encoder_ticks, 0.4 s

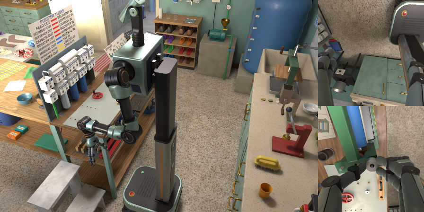R joints 11 60 68 58 -90 165, 419 -644 230, 0 0 -100, -100 6 0, 17, tips 0 -17 145, 12 17 147, -12 17 147. L joints -19 8 109 -1 -111 90, 223 311 77, -36 17 -92, -5 -99 -16, 126, tips 0 75 145, 12 -74 147, -12 -74 147. Torso joints 934. Base. Camera -485 1157 1293, 27 -74 -62, -94 -34 -1
2170,2735,2824,2712,1027,3920,17,0,-17,145,12,17,147,-12,17,147,1826,2143,3289,2032,783,3069,126,0,75,145,12,-74,147,-12,-74,147,934,0,0,2048

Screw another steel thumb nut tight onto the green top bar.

2157,2751,2842,2734,1028,3330,22,0,-20,145,12,19,147,-12,18,147,1825,2143,3290,2033,784,3069,126,0,75,145,12,-74,147,-12,-74,147,934,0,0,2048
